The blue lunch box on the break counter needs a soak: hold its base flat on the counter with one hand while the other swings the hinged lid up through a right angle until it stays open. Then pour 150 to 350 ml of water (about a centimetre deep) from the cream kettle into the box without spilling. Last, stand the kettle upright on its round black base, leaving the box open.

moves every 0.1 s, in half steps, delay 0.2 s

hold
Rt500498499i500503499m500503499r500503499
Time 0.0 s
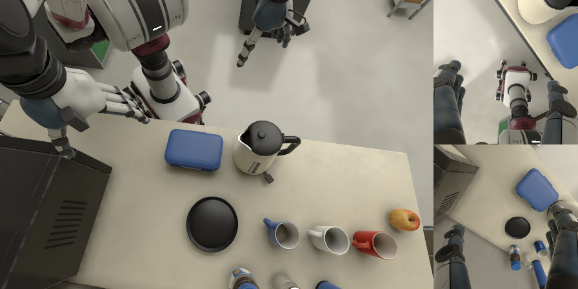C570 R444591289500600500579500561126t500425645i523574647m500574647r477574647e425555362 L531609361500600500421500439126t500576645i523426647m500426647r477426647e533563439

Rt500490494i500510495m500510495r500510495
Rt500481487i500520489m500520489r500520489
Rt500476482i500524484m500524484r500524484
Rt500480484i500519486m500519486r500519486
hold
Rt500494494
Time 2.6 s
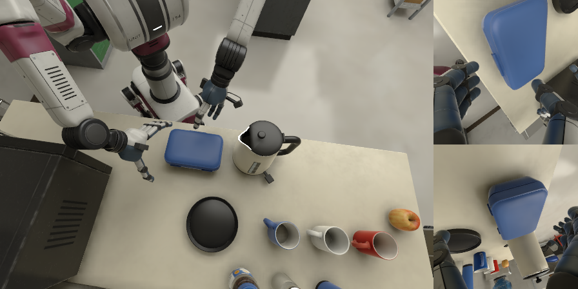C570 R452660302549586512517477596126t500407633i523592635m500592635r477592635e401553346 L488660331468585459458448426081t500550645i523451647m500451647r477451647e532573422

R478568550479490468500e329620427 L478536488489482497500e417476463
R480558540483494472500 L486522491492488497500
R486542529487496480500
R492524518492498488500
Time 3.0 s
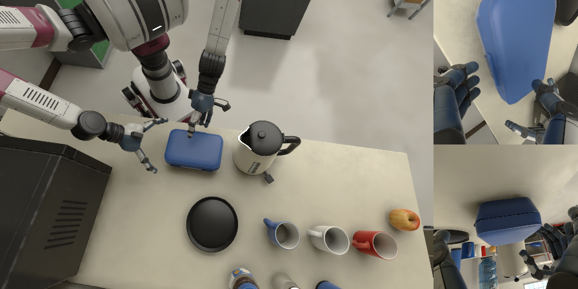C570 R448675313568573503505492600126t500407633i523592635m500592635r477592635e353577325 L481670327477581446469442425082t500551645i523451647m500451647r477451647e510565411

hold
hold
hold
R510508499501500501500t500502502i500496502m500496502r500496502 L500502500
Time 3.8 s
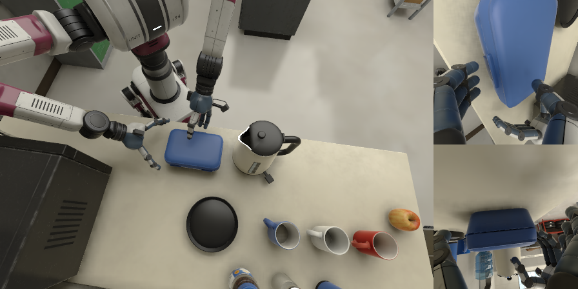C570 R450680315572570501503495600126t500408634i523589637m500589637r477589637e350585321 L481671327478581446469441425082t500551645i523451647m500451647r477451647e509565410

R527512500t500504503i500499501m500499501r500499501 L498514486
R524510500t500509505i500496502m500496502r500496502 L498508489
R522508504t500497498i500502499m500502499r500502499 L498502489
R518504505e524498494 L498500489
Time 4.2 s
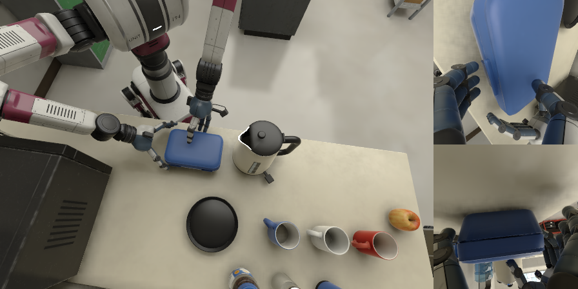C570 R456683314572570501504495600126t500413638i523586639m500586639r477586639e356587317 L481674324478581446469441425082t500551645i523451647m500451647r477451647e509568407

R511504503 L499500490
hold
R501500501
Rt500499500
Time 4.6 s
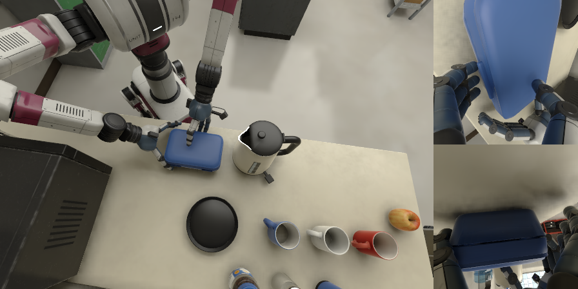C570 R460684315572570501504495600126t500411636i523588638m500588638r477588638e361588316 L480674322478581446469441425082t500551645i523451647m500451647r477451647e508569406

hold
Rt500502502i500496503m500496503r500496503 Lt500496500i500503500m500503500r500503500
R499500496t500511507i500489507m500489507r500489507 L500494500i500501500m500501500r500501500
R497498494t500513509i500488508m500488508r500488508 L500486503t500493500i500502500m500502500r500502500
R497498494t500500499i500488506m500488506r500488506 L500480503t500501500i500500499m500500499r500500499
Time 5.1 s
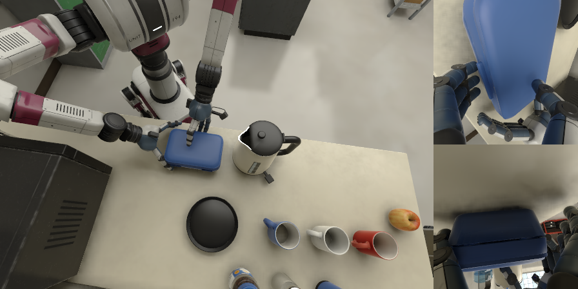C570 R460684315572570501504495600126t500410636i523586639m500586639r477586639e361588316 L480674322478581446469441425079t500549645i523452647m500452647r477452647e509569406

R499498493t500496497i500488503m500488503r500488503 L500474500t500498500i500502500m500502500r500502500
R499500493t500502501i500495501m500495501r500495501 L500472494500502500500t500496500i500504500m500503500r500503500
R499500496t500510505i500501500m500501500r500501500 L499472487t500493499i500505500m500504500r500504500e501494507
R499500499t500515508i500501501m500501501r500501501 L498474477500502500500t500492499i500505500m500505500r500505500e492496500
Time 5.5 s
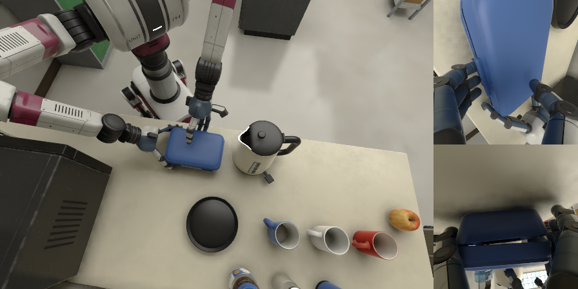C570 R459684314572569501503495600126t500414639i523570646m500570646r477571646e360588316 L480669322478581446469441425075t500546645i523453647m500454647r477454647e509566409

Rt500516507i500497502m500497502r500497502 L495476472500504500500t500503500i500501500m500499500r500499500e489500494
R500502500t500512505 L494476470500504500500m500498500r500498500e492504491
Ri500496501m500496501r500492502 L494476470500504500500i500499500e492504491
R501502501501498501500r500491503 L496476469e492504491
